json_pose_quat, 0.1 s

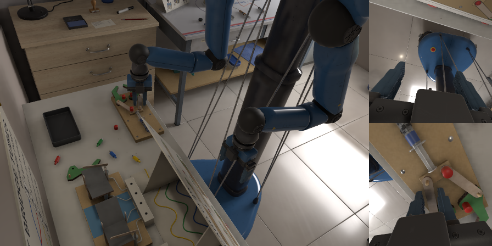R 322 -277 43, 0 0 -100, 89 -46 0, 28. L 222 190 70, 0 0 -100, 0 -100 0, 94. Base. Camera 750 521 838, -46 -54 -71, -82 57 10
{"right": {"position": [0.322, -0.277, 0.043], "rotation": [0.001, -0.853, -0.521, -0.002], "gripper": 0.028}, "left": {"position": [0.222, 0.190, 0.070], "rotation": [0.000, -1.000, 0.000, 0.000], "gripper": 0.094}, "base": [0.000, 0.000, 0.000]}

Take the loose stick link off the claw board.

{"right": {"position": [0.322, -0.277, 0.041], "rotation": [0.000, -0.854, -0.521, -0.001]}, "left": {"position": [0.223, 0.190, 0.070]}}
